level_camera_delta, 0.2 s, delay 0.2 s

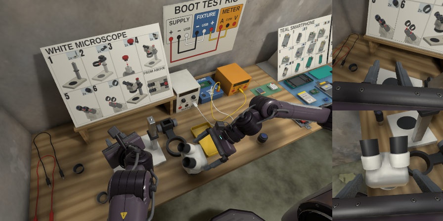R 129 661 331, -69 70 -18, -25 1 97, 110. L -180 537 326, -53 50 69, 80 0 61, 34. Base. Camera 762, -1 77 64, 100 1 0

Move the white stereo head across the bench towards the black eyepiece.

R471529491500500500500 L500500500 B500500500
